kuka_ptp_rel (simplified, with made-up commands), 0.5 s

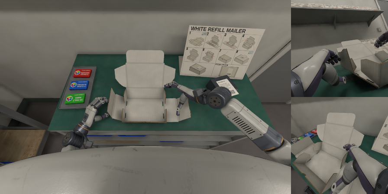R joints 3 48 -28 119 61 -45 33, 422 -123 923, -18 62 -77, 97 25 -2, 96, tips 15 -36 106, 21 130 107, 4 130 108, -12 130 104, -31 125 83. L joints -26 8 12 97 128 -47 -98, 412 204 867, 62 -62 -47, -60 1 -80, 58, tips 15 -10 124, 21 -83 125, 4 -83 125, -13 -83 122, -28 -86 109. Torso joints 791. Base. Head 0 60. Camera 117 0 1485, 50 0 -87, 0 -100 0

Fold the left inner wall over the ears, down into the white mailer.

R: PTP_REL {A1 -9.08, A2 -12.42, A3 6.22, A4 0.74, A5 -18.05, A6 0.27, A7 19.25}
L: GRIP(58.0)
